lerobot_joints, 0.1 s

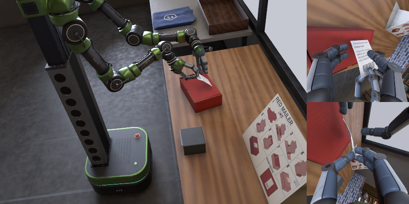R joints -30 11 95 -28 -96 36, 634 -81 186, 85 -34 -39, 46 13 88, 0, tips 0 -14 144, 12 0 145, -12 2 145. L joints -6 28 63 75 -69 97, 687 -24 160, 16 -58 -80, 22 -77 60, 45, tips 0 32 145, 12 -31 146, -12 -31 147. Torso joints 677. Base. Camera 544 -1429 1235, -10 74 -67, 99 0 -15
{"right_j1.pos": -29.7, "right_j2.pos": 11.5, "right_j3.pos": 94.6, "right_j4.pos": -28.5, "right_j5.pos": -95.6, "right_j6.pos": 35.7, "right_grip.pos": 0, "right_thumb_x.pos": 0.0, "right_thumb_y.pos": -13.8, "right_thumb_z.pos": 143.9, "right_index_x.pos": 11.5, "right_index_y.pos": 0.2, "right_index_z.pos": 145.2, "right_middle_x.pos": -11.5, "right_middle_y.pos": 1.8, "right_middle_z.pos": 145.4, "left_j1.pos": -6.4, "left_j2.pos": 28.4, "left_j3.pos": 62.9, "left_j4.pos": 75.5, "left_j5.pos": -68.6, "left_j6.pos": 96.6, "left_grip.pos": 36, "left_thumb_x.pos": 0.0, "left_thumb_y.pos": 31.7, "left_thumb_z.pos": 145.1, "left_index_x.pos": 11.5, "left_index_y.pos": -30.7, "left_index_z.pos": 146.5, "left_middle_x.pos": -11.5, "left_middle_y.pos": -30.6, "left_middle_z.pos": 146.8, "t1.pos": 676.9, "forward.pos": 0.0, "left.pos": 0.0, "turn_left.pos": 0.0}

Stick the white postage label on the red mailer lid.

{"right_j1.pos": -30.0, "right_j2.pos": 11.5, "right_j3.pos": 94.3, "right_j4.pos": -29.0, "right_j5.pos": -95.2, "right_j6.pos": 36.3, "right_grip.pos": 0, "right_thumb_x.pos": 0.0, "right_thumb_y.pos": -10.8, "right_thumb_z.pos": 142.9, "right_index_x.pos": 11.5, "right_index_y.pos": -2.1, "right_index_z.pos": 143.8, "right_middle_x.pos": -11.5, "right_middle_y.pos": -0.6, "right_middle_z.pos": 144.5, "left_j1.pos": -6.4, "left_j2.pos": 28.4, "left_j3.pos": 62.9, "left_j4.pos": 75.5, "left_j5.pos": -68.6, "left_j6.pos": 96.6, "left_grip.pos": 36, "left_thumb_x.pos": 0.0, "left_thumb_y.pos": 31.1, "left_thumb_z.pos": 144.9, "left_index_x.pos": 11.5, "left_index_y.pos": -30.7, "left_index_z.pos": 146.2, "left_middle_x.pos": -11.5, "left_middle_y.pos": -31.3, "left_middle_z.pos": 147.2, "t1.pos": 676.9, "forward.pos": -0.1, "left.pos": 0.0, "turn_left.pos": 0.0}
